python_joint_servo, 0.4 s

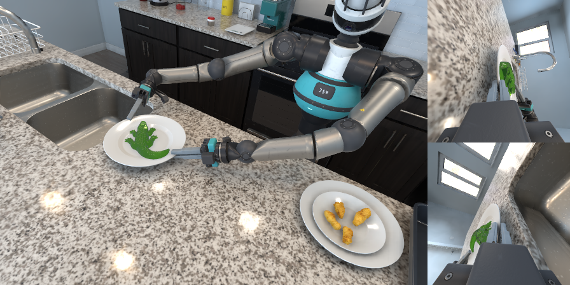R joints 15 56 15 43 120 -64 -18, 467 -556 47, 91 32 -28, -13 -42 -90, 6. L joints 73 -7 -105 56 -113 -3 -82, 507 -302 47, 38 -88 -28, -1 -31 95, 4. Torso joints 268. Camera 942 88 597, -66 -38 -65, -56 83 8
right.servo_j([0.256, 0.986, 0.259, 0.756, 2.095, -1.119, -0.311])
right.gripper.move(0.006)
left.servo_j([1.277, -0.114, -1.827, 0.976, -1.977, -0.060, -1.431])
left.gripper.move(0.004)
torso.move(0.268)

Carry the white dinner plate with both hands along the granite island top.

right.servo_j([0.210, 1.027, 0.258, 0.835, 2.135, -1.093, -0.267])
right.gripper.move(0.000)
left.servo_j([1.286, -0.090, -1.746, 1.037, -1.993, 0.016, -1.467])
left.gripper.move(0.000)
torso.move(0.269)
